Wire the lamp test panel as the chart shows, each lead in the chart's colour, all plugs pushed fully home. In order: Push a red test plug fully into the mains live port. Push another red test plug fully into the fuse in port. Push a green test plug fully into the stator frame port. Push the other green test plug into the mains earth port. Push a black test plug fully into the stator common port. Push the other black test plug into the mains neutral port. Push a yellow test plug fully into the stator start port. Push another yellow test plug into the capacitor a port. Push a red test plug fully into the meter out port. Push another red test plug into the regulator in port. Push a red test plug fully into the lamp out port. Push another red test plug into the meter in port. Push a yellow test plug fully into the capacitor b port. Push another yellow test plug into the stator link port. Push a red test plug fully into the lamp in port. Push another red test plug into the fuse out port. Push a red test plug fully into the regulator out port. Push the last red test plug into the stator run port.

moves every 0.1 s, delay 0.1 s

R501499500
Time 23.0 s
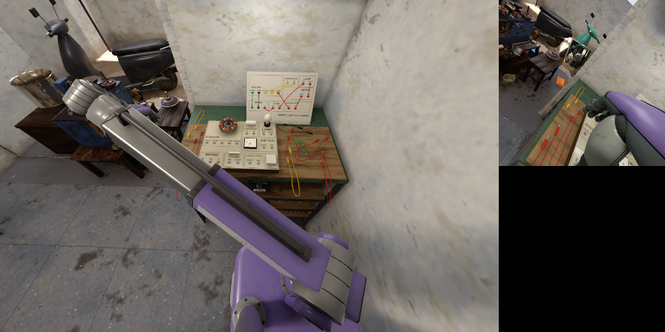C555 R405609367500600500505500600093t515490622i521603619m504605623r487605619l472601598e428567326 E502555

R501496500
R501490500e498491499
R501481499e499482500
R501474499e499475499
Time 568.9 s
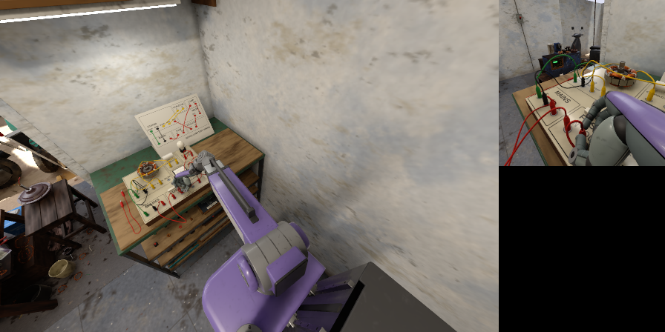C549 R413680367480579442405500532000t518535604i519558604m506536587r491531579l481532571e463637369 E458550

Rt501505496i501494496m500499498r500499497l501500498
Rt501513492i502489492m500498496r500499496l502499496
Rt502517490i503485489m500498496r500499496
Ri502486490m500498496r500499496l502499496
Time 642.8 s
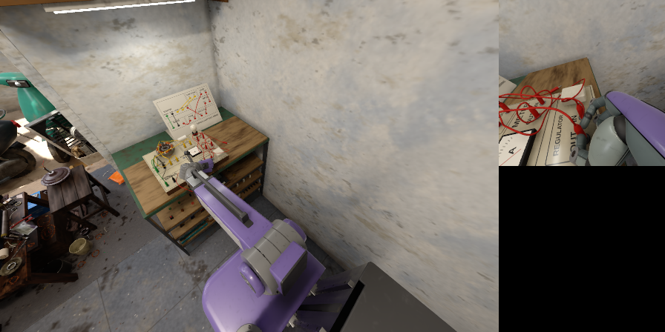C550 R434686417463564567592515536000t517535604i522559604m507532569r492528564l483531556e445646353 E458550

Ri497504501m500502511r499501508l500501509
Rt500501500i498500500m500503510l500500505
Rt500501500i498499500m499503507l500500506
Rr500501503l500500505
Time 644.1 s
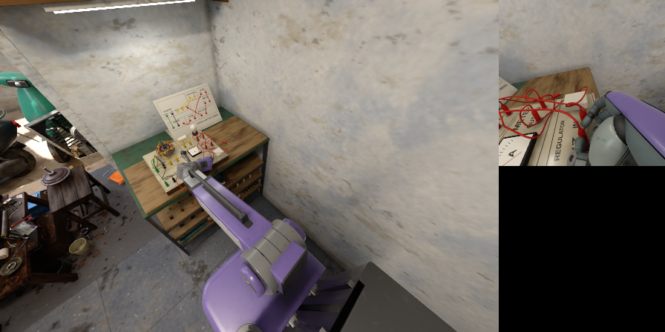C550 R435684417471567569593502536004t517531604i518565605m507536587r491531578l482532570e442646353 E458550

hold
hold
Rt500503500i500496499
Rt500505500i500495499
Ri501495499
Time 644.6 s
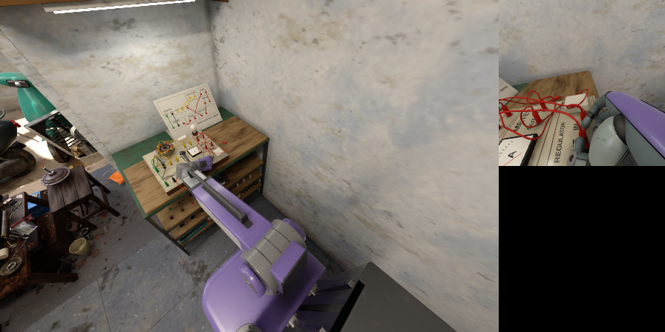C550 R435683418473567569593500537003t517532604i518564605m507536587r491531578l482532570e441646353 E458550

Ri501495499
Ri501495499
Rt500500498i500497498r500500499
Rt501507494i501492494m500499497r501499496l501500498
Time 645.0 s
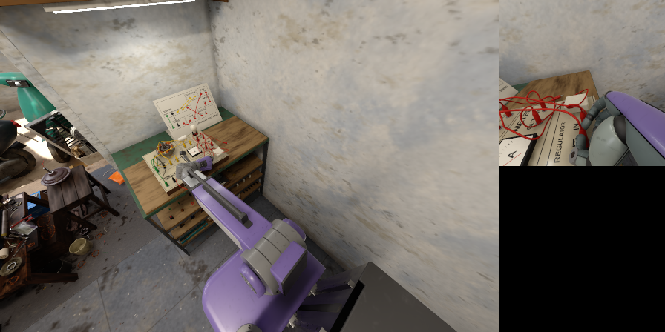C550 R435683418473567569593500537000t517536604i519559604m507536587r491531578l482532570e441646353 E458550

Rt502514490i503487490m500498496l502499496
Rt502516490i503486490m500498496r500499496
Rt502517490i504484490m500498496r500499496l502500496
Rt501518488m500498496r500499496l502500496
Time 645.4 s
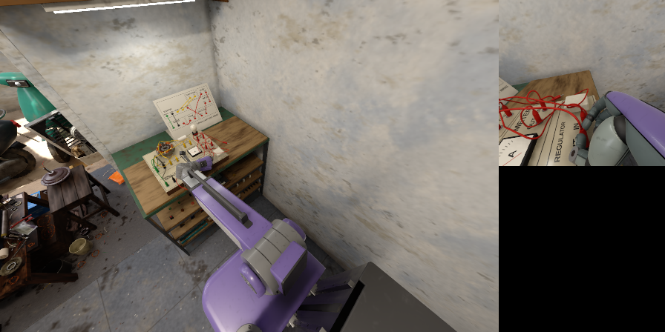C550 R435684418473567569593500537000t518536604i519556602m507534583r492531575l483531567e441646353 E458550

Rt501519487i503485490m500499496r500499496l501500496
R501499500m500499496r500499496l501499496
Rm500499496r500499496l500499496
R501500500m500499496r500499496l500500497
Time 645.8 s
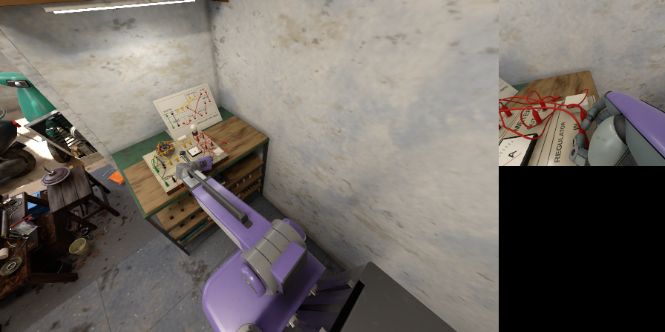C550 R435683418473567569593500537000t519536605i520556603m507533578r492529570l484530561e441646353 E458550

R501501500m500499496r500499496
R501502500m500499496r500500496l500501498
R501503500
R501504500m500500498r500500497
R501504500
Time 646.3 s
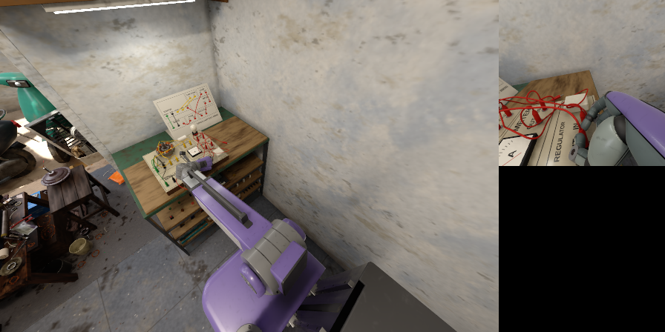C550 R435684418473567569593500537000t519537605i520556603m507531572r492529566l483531557e441647353 E458550

R501504500t500519486m500501498r500500497
R501505500
hold
R501505501
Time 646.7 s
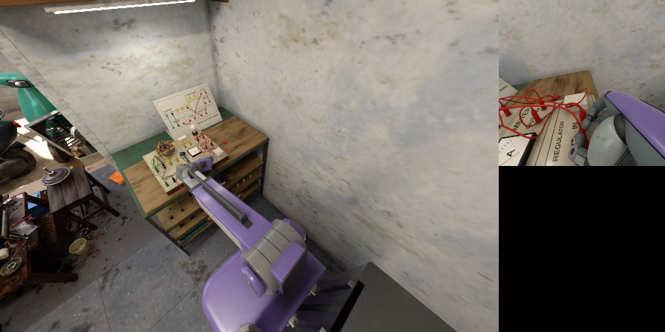C549 R433685422472567569593500538000t520537605i520556603m507532570r492528564l483531556e440648358 E458550

R500506501
R500507501
R500508500
R501507500
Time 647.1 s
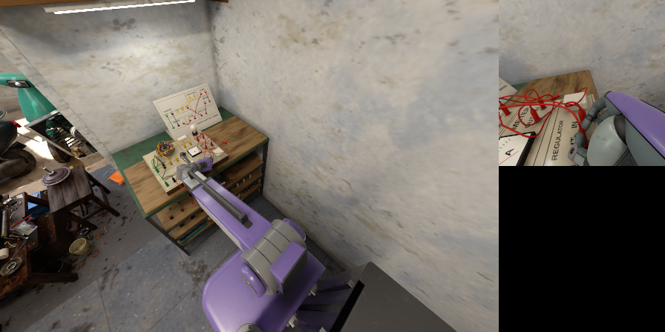C549 R433686422472567569593500538000t521537605i520556603m507532570r492528564l483531556e440649358 E458550

Rt498518486i502486491
hold
hold
R499502502t499518487i503485489
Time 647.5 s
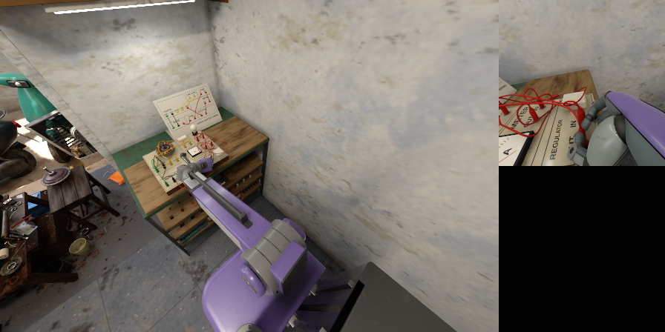C549 R434687422472567569593500538000t521537604i520556602m507532570r492528564l483531556e440649358 E458550

R499499502
R500498502
R500497501t499514491i502488492r500500499
R500497500t500505497i501496498
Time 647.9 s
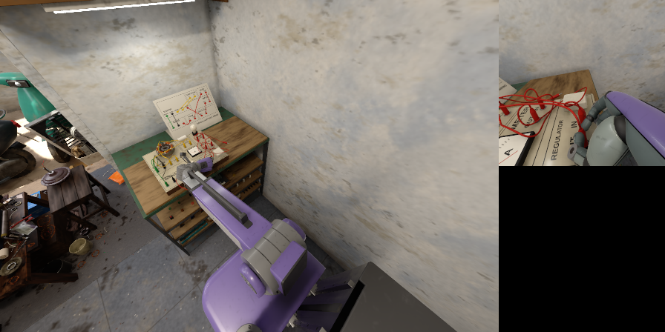C550 R435685417473567569593500537000t521537605i519556602m507532570r492528564l483531556e441648353 E458550

Rt501500500i500501500r499500500
Rt501499500r499500500
Rt501499500r500500499
Rt500498500i500501500r500500499
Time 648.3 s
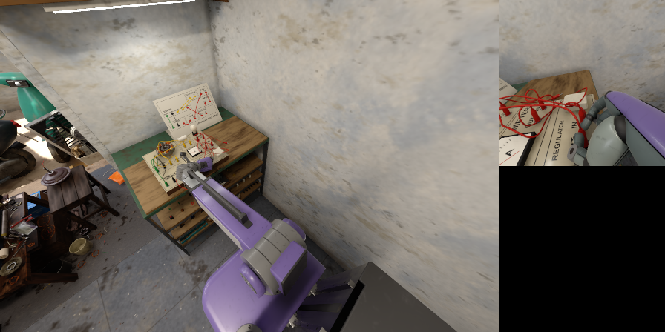C550 R435684417473567569593500537000t521536605i519558603m507532570r492528564l483531556e441647353 E458550

Rt500496500i500502500
Rt499493500i499507501m500501505r500500503l500500504
Rt498496500m500502510r500499505l500500505
Rt497499499i499504501m500502511r499501508l500501509
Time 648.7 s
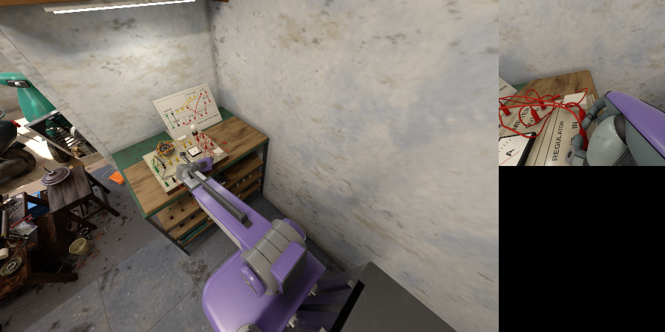C550 R435684417473567569593500537000t521533605i519559603m507532570r492528564l483531557e441647353 E458550

Rt498500499i499502501m499503510l500500505
R502498498t498500499m500501503r500501504l500500506
R503496496m500501503r500501503l500501506
R505491490m500501503r500501503
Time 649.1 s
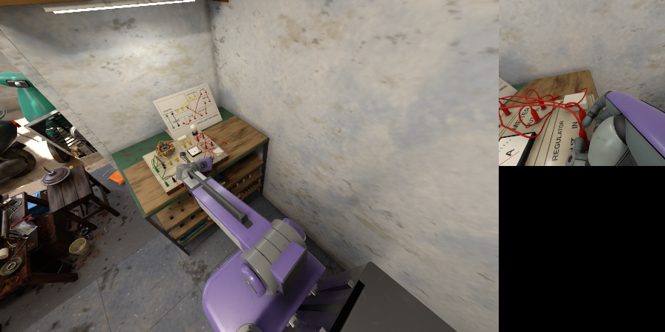C550 R435684417473567569593500537005t518530604i518565605m506535583r492529573l482531565e441647352 E458550

R507487484l500501502
R508485475m500501502r500501502l500501502
R507487471
R505492479
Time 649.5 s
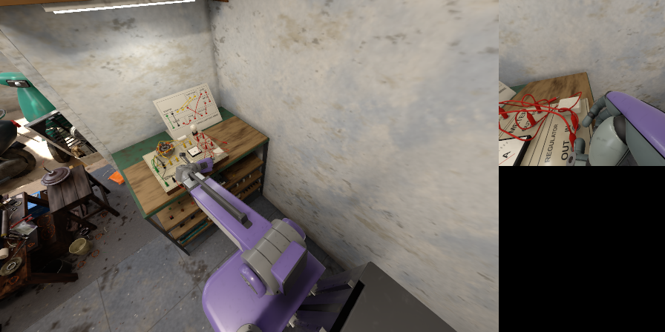C550 R437680411473567569593500537006t517530604i518566605m507536586r492530577l482532569e444643346 E458550

hold
hold
R500499501
hold
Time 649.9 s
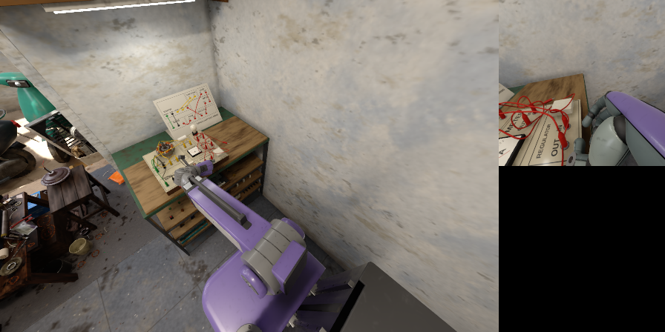C550 R438678405473567569593500537006t517530604i518566605m507536586r492531578l482532570e445641342 E458550

hold
R501492500
R501486500499499500500
R501485499494494498500
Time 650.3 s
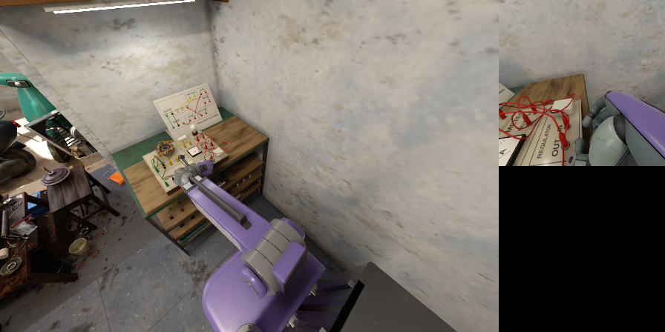C550 R438677405473567569593500537006t517530604i518566605m507536586r492531578l482532570e445641342 E458550

R500489499489489495500
R499491499485484493500
R499492498483481492500
R499493497482479492500
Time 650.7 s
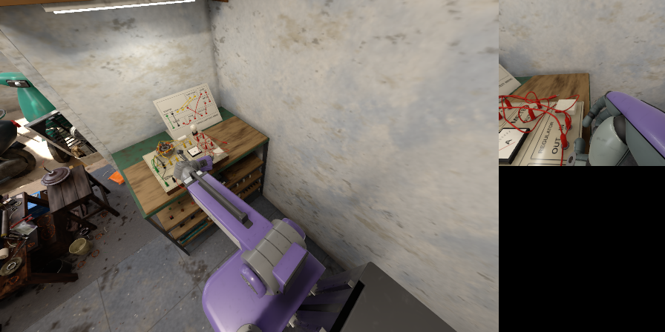C550 R438673405469577556587500548006t517530604i518566605m507536586r492531578l482532570e448632343 E458550

R500494496482478492500
R501495495483477492500
R502495495483477492500
R501495495483476492500
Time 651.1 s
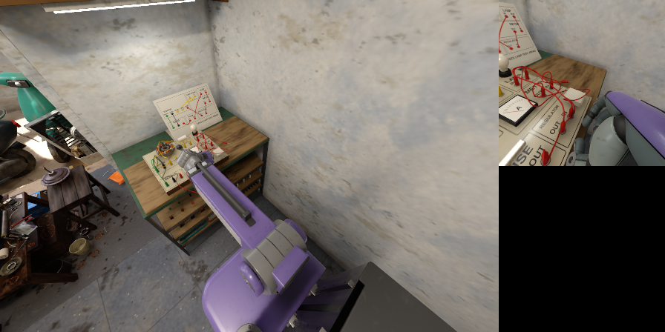C550 R437671402466591525570506571006t517530604i518566605m507536586r492531578l482532570e454624348 E458550

R500495496484476493500
R500495497485476493500
R499495497485476493500
R499496497485475493500
